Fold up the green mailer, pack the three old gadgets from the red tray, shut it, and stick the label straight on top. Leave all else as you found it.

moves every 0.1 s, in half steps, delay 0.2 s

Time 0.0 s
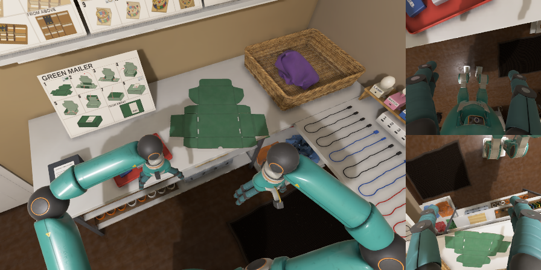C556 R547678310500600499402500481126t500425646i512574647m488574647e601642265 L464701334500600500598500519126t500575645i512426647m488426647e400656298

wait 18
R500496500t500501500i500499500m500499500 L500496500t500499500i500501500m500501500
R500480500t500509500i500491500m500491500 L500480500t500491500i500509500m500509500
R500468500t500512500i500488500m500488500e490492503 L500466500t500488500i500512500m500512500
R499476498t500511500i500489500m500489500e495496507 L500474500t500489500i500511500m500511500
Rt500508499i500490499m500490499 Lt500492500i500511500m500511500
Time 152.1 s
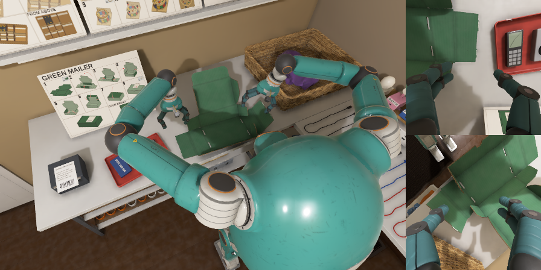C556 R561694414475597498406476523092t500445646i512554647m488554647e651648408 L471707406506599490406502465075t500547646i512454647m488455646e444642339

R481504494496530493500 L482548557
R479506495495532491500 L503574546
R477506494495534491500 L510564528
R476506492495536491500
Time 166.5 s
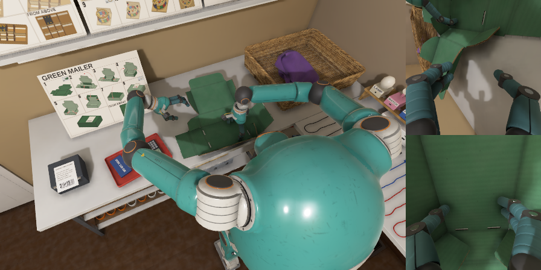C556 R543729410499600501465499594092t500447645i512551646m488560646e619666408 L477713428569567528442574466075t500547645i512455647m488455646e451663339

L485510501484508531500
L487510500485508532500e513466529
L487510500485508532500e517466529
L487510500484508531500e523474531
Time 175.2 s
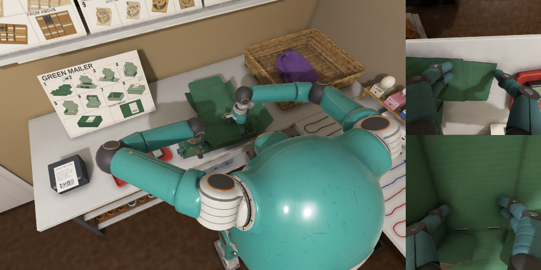C556 R543729410499600501465499594092t500447645i512551646m488560646e619666408 L492727381495599516406500466075t500547645i512455647m488455647e439647328

L547502543
L547500530
L541502517
L535502507
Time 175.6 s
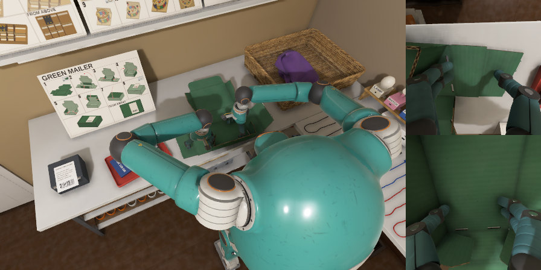C556 R543729410499600501465499594092t500447645i512551646m488561646e619666408 L501727390495599516406501465075t500547645i512455647m488455646e445650338

L533502499
L531502486
L527502477
L514502484
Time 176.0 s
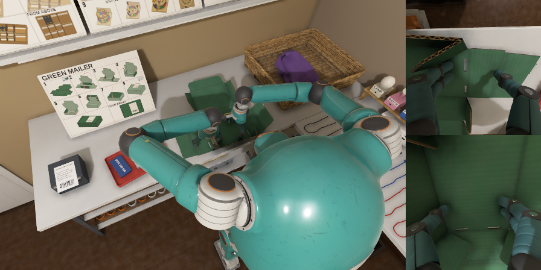C556 R543729410499600501465499594092t500447645i512551646m488561646e619666408 L509727391494599516406500465075t500547645i512455647m488455646e450653343

hold
Li500499499
hold
L496498502t500497499i500503497m500505496
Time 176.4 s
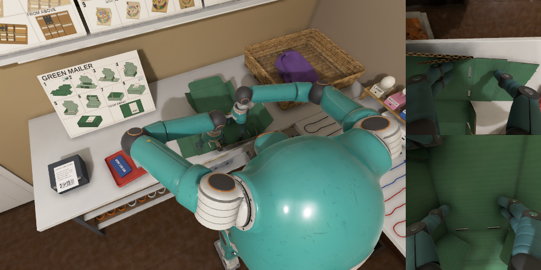C556 R543729410499600501465499594092t500447645i512551646m488560646e619666408 L512727388494599516406500465075t500547645i512455647m488455646e451654344

L474476511496500500500t500492492i500512486m500513484
L449452520492500497500t500488487i500513485m500512485
L444432522489500497500t500489486i500507490m500503493
L452424516488500495500t500496493i500503495m500502496
L444436509488500495500t500501499m500501498
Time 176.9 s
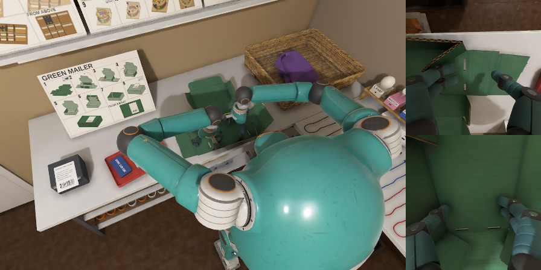C556 R543729410499600501465499594092t500447645i512551646m488560646e619666408 L506722390495599513406500465055t500539639i512466635m488467634e448649342

L428456504487500497500t500502501m500502498
L417486500487500497500t500499498
L416512499491500496500t500499502i500501500m500502500e475488461
L437530501503500494500t500499500i500499500m500501500
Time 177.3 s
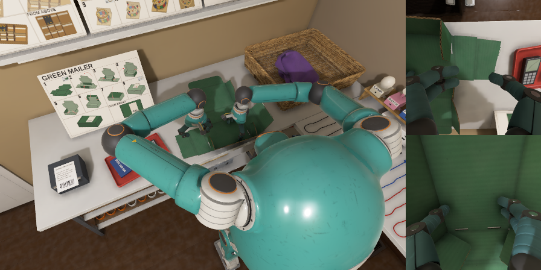C556 R543729410499600501465499594092t500447645i512551646m488561646e619666408 L494708391498600505406500465049t500535632i512469631m488469631e442639336

L470540507521500493500t500498498m500499500
L489548510530502493500t500498497i500499500m500499500
L498550510532502492500
L502534508520502494500
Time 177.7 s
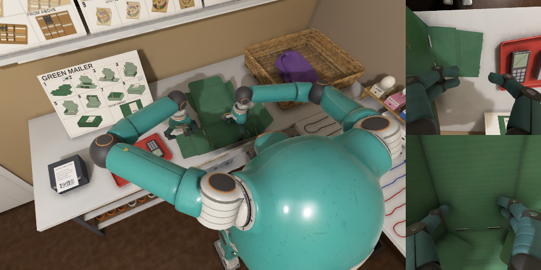C556 R543729410499600501465499594092t500447645i512551646m488561646e619666408 L480714391503599512406507466046t500533631i512469630m488469631e436641324

hold
L499502503502500499500
hold
hold
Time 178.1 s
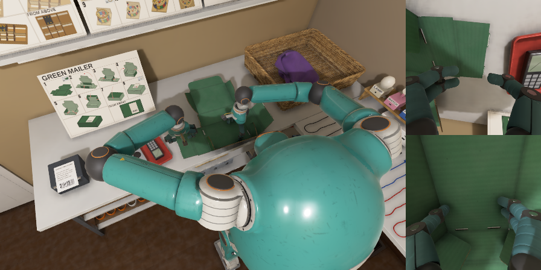C556 R543729410499600501465499594092t500447645i512551646m488560646e619666408 L480720393506597523406514468046t500532630i512469630m488469631e435644321

L499522503
L497542504
L497552504
L497546504
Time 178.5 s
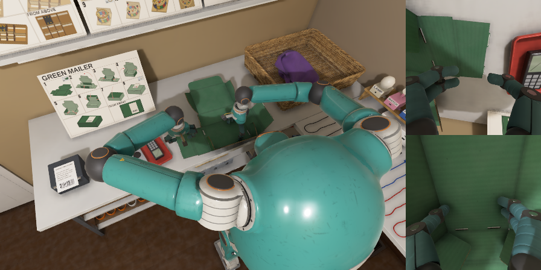C556 R543729410499600501465499594092t500447645i512551646m488561646e619666408 L480723393506597524406514468046t500532630i512469630m488469631e435646321

L499536503500502500500
L499526503
L498520501
L500518500
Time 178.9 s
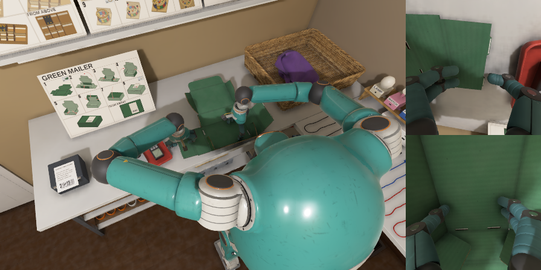C556 R543729410499600501465499594092t500447645i512551646m488561646e619666408 L480731393506597524406514468046t500532630i512469630m488469631e436650322

L501514502
hold
Lt500501502
hold
